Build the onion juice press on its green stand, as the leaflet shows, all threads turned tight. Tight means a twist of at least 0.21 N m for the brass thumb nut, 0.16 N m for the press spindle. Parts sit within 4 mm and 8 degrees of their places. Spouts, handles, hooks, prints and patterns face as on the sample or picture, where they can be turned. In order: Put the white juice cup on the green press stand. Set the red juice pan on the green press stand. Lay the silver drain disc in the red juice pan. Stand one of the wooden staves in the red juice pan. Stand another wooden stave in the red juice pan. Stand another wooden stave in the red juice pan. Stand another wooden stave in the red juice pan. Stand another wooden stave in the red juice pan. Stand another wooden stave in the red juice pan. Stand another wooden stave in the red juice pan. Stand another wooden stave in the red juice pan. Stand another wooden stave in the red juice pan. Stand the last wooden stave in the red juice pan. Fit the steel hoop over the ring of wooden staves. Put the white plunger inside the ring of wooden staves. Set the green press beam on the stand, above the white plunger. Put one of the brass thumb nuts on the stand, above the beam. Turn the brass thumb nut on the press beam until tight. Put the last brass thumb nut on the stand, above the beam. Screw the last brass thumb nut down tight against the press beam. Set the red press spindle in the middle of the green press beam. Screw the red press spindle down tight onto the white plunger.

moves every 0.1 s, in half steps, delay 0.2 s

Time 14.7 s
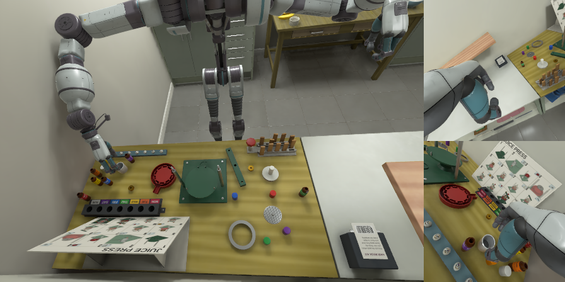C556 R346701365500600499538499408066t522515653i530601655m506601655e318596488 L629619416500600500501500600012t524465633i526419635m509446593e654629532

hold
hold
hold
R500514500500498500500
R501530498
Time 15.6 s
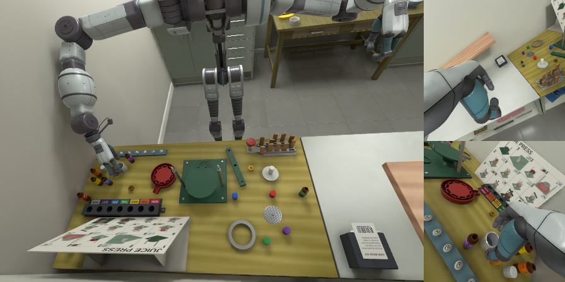C556 R347708365500600500539500408066t522515653i530601655m506601655e319598484 L629619416500600501501499600012t524465633i526419635m509446593e654629532

R500514500
hold
hold
Rt500502500i500498500m500498500
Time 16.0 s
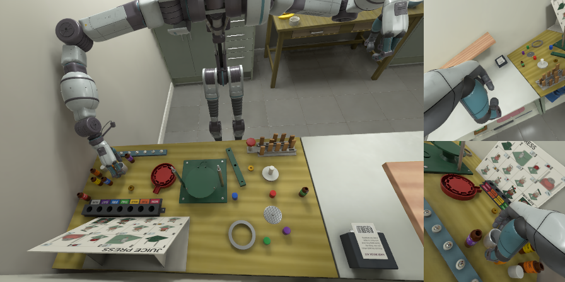C556 R347712365500600500539500408066t522515653i530601655m506601655e319599483 L629619416500600500501500600012t524465633i526419635m509446593e654629532

Rt500505500i500495500m500495500
Ri500495500m500495500
Rt500504500i500495500m500495500
Rt500504500i500495500m500495500
Rt500504500i500495500m500495500
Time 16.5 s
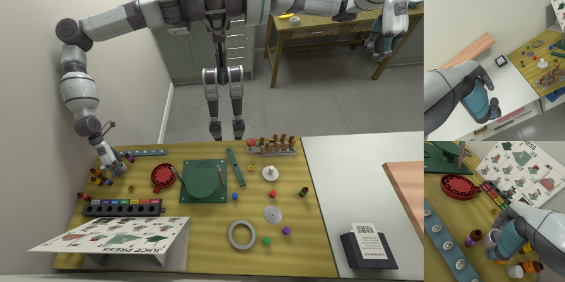C556 R347712365500600500539500408056t522520653i530596655m506595655e319599483 L629619416500600500501500600012t524465633i526419635m509446593e654629532

Rt499504500i500495500m500495500
Rt499504500i500495500m500495500
Rt500504500i500495500m500495500
Rt500505500i500494500m500495500
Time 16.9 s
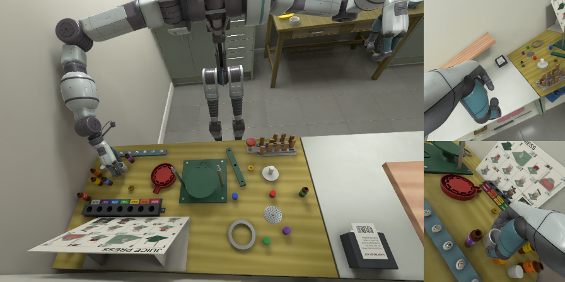C556 R347712365500600500539500408046t521524653i530590655m506590655e319599483 L629619416500600500501500600012t524465633i526419635m509446593e654629532

Rt500501500i500499500m500499500
Rt500506499i500497499m500499499
Rt501511498i500494499m500498499
Rt501513497i500492498m500497498
Rm500496499
Rt501512498i500491498m500494499
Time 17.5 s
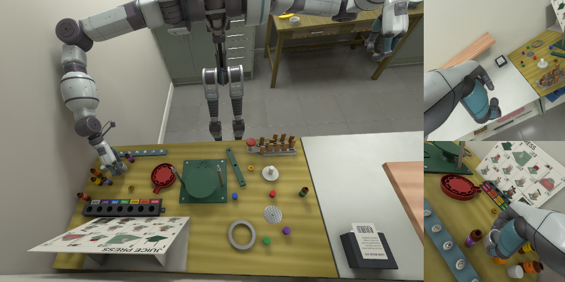C556 R347712365500600500539500408041t521526653i530587655m506587655e319599483 L629619416500600500501500600012t524465633i526419635m509446593e654629532

hold
Rm500495499
hold
hold
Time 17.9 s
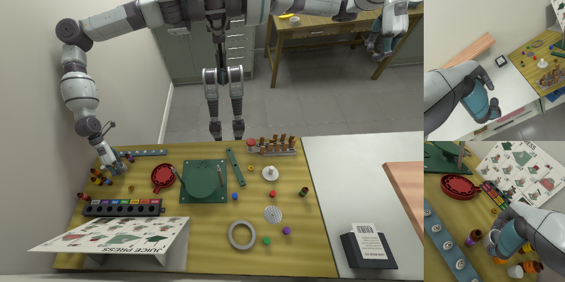C556 R347712365500600500539500408040t521526653i530586655m506586655e319599483 L629619416500600500501500600012t524465633i526419635m509446593e654629532

Re499510504
Re499518510
hold
R500500500e500516508
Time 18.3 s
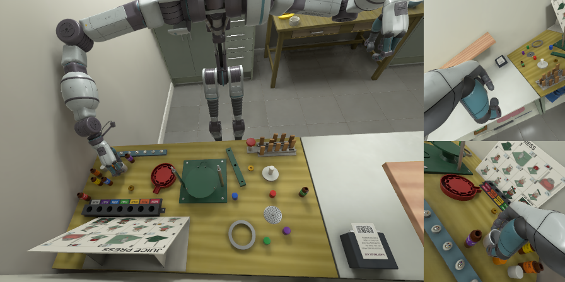C556 R347712365500600500539500408040t521526653i530586655m506586655e319601484 L629619416500600500501500600012t524465633i526419635m509446593e654629532

Re499522510
hold
Re499514504
hold
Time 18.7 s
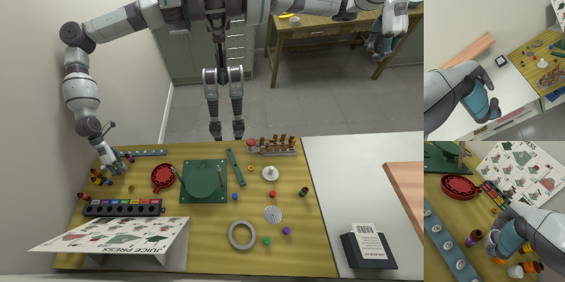C556 R347712365500600500539500408040t521526653i530586655m506586655e319604485 L629619416500600500501500600012t524465633i526419635m509446593e654629532

Re500516508
hold
Re500516506
Re500520508
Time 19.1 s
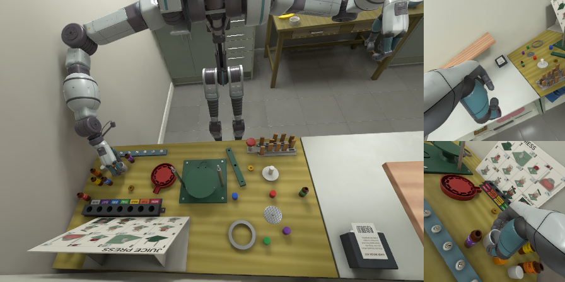C556 R347712365500600500539500408040t521526653i530586655m506586655e319606487 L629619416500600500501500600012t524465633i526419635m509446593e654629532

hold
R500500500e500514506
Re502518507
hold
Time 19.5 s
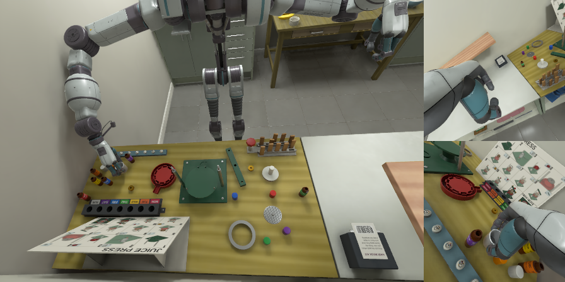C556 R347712364500600500539500408040t521526653i530586655m506586655e318610488 L629619416500600500501500600012t524465633i526419635m509446593e654629532

Re502518509
hold
Re501516504
Re502518507
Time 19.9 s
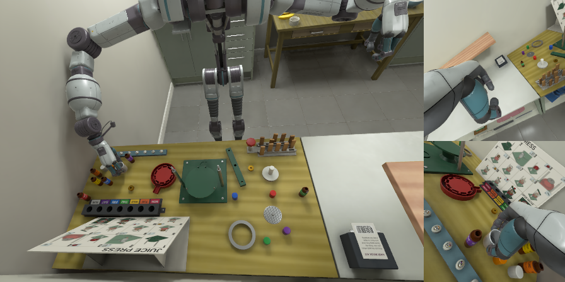C556 R347712365500600500539500408040t521526653i530586655m506586655e319613490 L629619416500600501501499600012t524465633i526419635m509446593e654629532

hold
Re502518507
Re502522507
Re503526511
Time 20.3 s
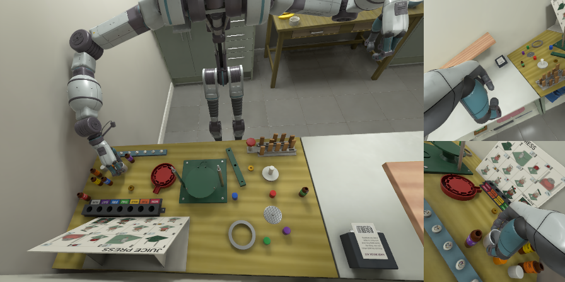C556 R347712365500600500539500408040t521526653i530586655m506586655e319616492 L629619416500600501501499600012t524465633i526419635m509446593e654629532

hold
Re504522507
Re506528508
Re506530508
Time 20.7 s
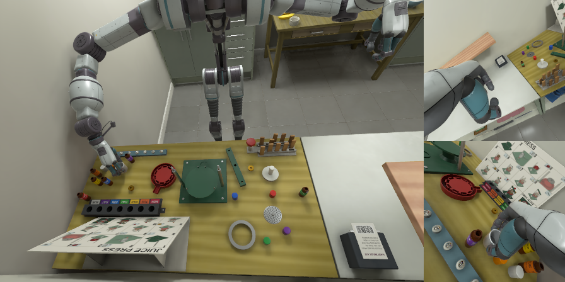C556 R347712365500600500539500408040t521526653i530586655m506586655e320621493 L629619416500600500501500600012t524465633i526419635m509446593e654629532

R500500500e506528508
Re506530508
Re508532509
Re510534509
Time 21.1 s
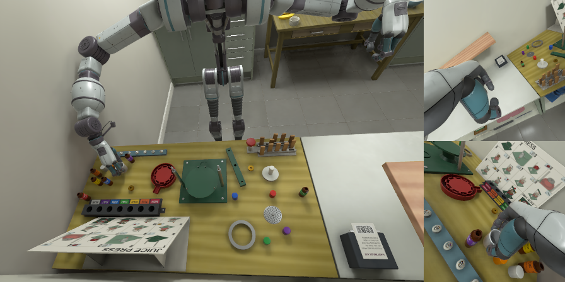C556 R347712365500600500539500408040t521526653i530586655m506586655e321627496 L629619416500600500501500600012t524465633i526419635m509446593e654629532

Re512538510
hold
Re506516502
hold
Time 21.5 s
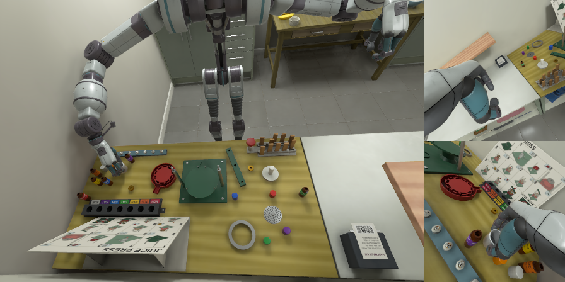C556 R347712365500600500539500408040t521526653i530586655m506586655e323634497 L629619416500600501501499600012t524465633i526419635m509446593e654629532

hold
hold
Rt500513498i499492498m501495498
R500494500
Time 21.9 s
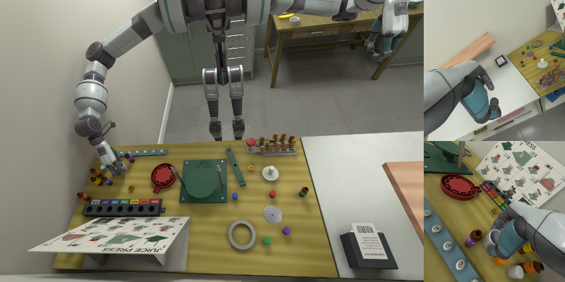C556 R347712365500600500539500408040t521526653i530586655m506586655e323635498 L629619416500600501501499600012t524465633i526419635m509446593e654629532

R500476500
R500456500
R500446500
R502440501
